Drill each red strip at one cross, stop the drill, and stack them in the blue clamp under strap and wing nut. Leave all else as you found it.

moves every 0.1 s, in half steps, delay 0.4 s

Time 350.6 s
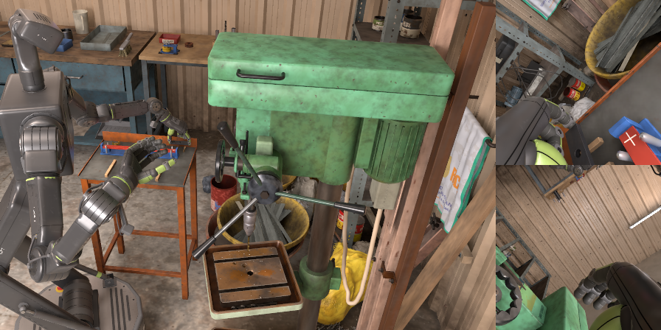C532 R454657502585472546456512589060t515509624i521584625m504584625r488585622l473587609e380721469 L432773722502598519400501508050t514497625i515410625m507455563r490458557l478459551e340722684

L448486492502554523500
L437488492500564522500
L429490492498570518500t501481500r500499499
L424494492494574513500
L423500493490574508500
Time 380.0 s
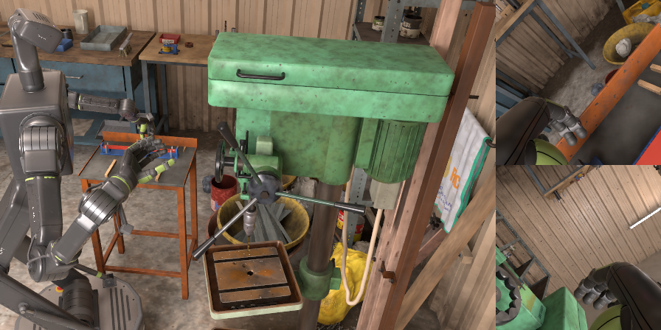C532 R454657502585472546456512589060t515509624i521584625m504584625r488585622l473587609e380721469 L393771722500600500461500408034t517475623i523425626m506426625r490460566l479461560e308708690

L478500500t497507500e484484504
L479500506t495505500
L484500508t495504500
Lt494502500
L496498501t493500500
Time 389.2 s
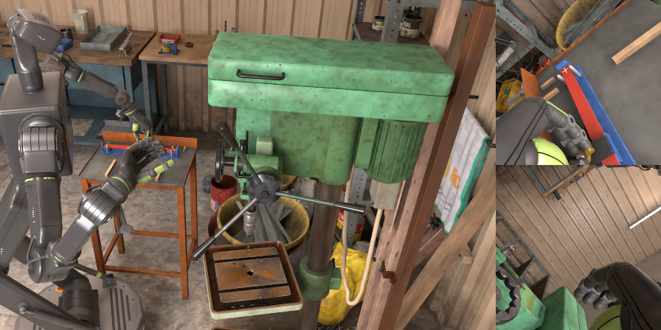C532 R454657501584472546456512589060t515509624i521584625m504584625r488585622l473587609e380721469 L387771716483599501401483504004t511462623i523446625m505441625r490457556l478458551e312677704

Lt499478490
hold
hold
L497508497498524501500t500478491i498511495m500515491
L496508495499548503500
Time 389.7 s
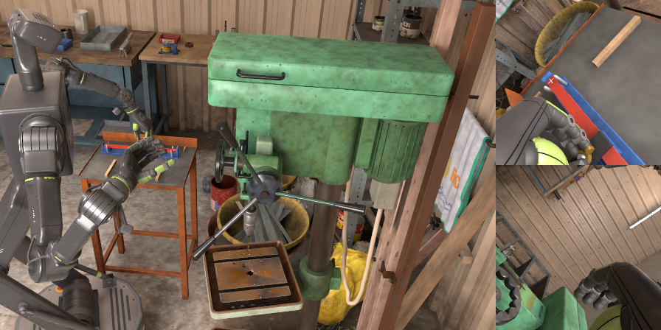C532 R454657502584472546456512589060t515509624i521584625m504584625r488585622l473587609e380721469 L388771716484599505405483527004t511462623i523445625m505442625r490457556l478458551e312682703

L496506495498542501500
hold
Li499514495m502513493
L497508497
L497508497499504503500
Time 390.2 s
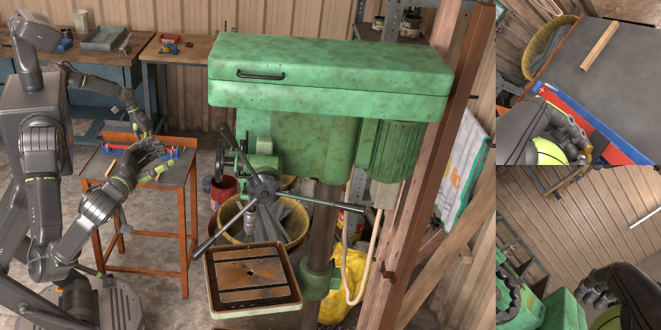C532 R454657502584472546456512589060t515509624i521584625m504584625r488585622l473587609e380721469 L388771716485598509413483546004t512463623i522444625m503444624r490457556l478458551e313686702

L494508496499524503500
L492508495498548501500
L493508494498542501500
L494508496499520503500t500476490i496514494m501511494
hold
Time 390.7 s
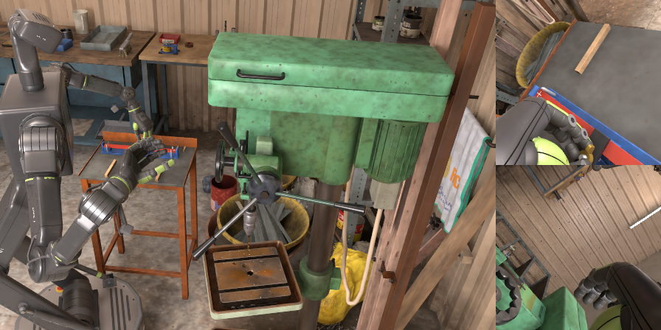C532 R454657502585472546456512589060t515509624i521584625m504584625r488585622l473587609e380721469 L388771716486599510418483554004t513464623i525444625m505444624r490457556l478458551e314689702

hold
Lm499509495
L492508495499504503500
L492508495499524503500
L492508495498548501500
L492508496498542501500
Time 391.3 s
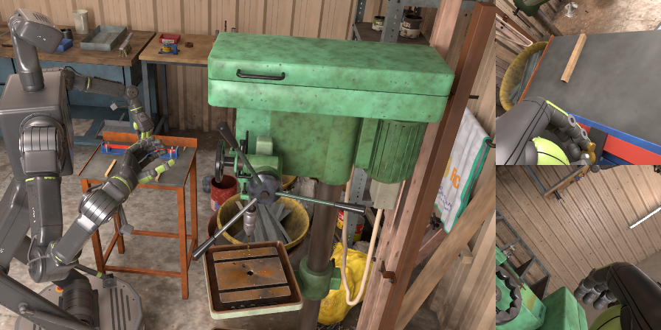C532 R454657502585472546456512589060t515509624i521584625m504584625r488585622l473587609e380721469 L388771716488599512429483568004t514464624i524444625m507445624r490457556l478458551e316692701

L494508496499520503500
Li497516493
hold
L495508498498504501500
L495508498498516501500
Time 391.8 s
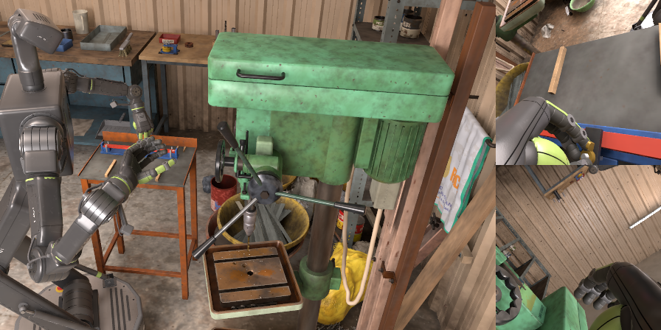C532 R454657502585472546456512589060t515509624i521584625m504584625r488585622l473587609e380721469 L387771716491599515447483583004t515464624i524443626m506446624r490457556l478458551e319694701

L493508498501530502500
L495508498501526502500
L495508498
Lm500506497
hold
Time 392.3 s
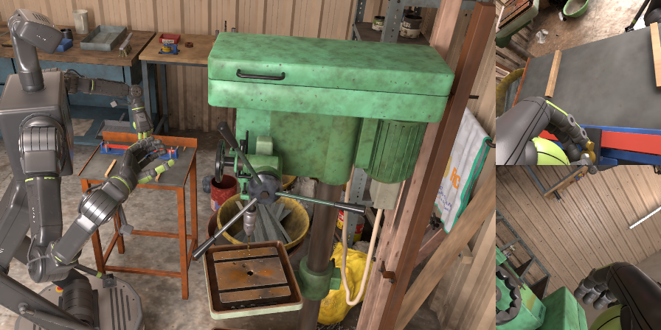C532 R454657502584472546456512589060t515509624i521584625m504584625r488585622l473587609e380721469 L387771716492599515453483587004t515464624i523443626m506447623r490457556l478458551e320695701

L496508500498502501500t497479492i498514494m500505497
L496508500498480501500t498491497i499506498m500502499
L497508499501450502500t500501500i500499500m500499500
L498508501501432502500t500503500i499497500m500497500
L498508501500428500500t500504500i500494500m500495500
L500506500499432498500t500505500i500492500m500492501r500501502l501502502e472460506
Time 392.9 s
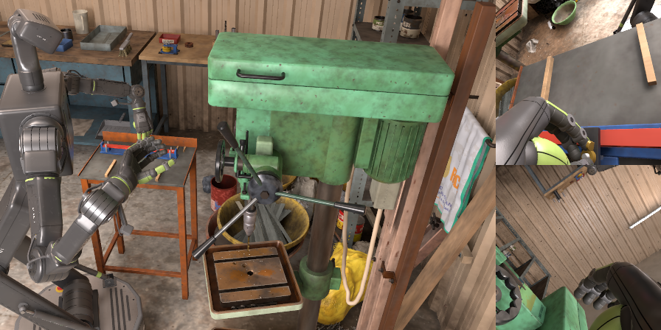C532 R454657502584472546456512589060t515509624i521584625m504584625r488585622l473587609e380721469 L387771716494599516459483590004t516464624i524443626m506447623r490457556l478458551e321696700

L503504501499438498500t501504500m500491502r500502506l500501502
L503502501500458500500i501491501m500494502r500501505l500501504
L502502499500482500500t500500501i501491501m500498501r500501503l500501503
L500490500t500499500i501491501r500500502l501503504
L500474500i501492502r500500502l501502503
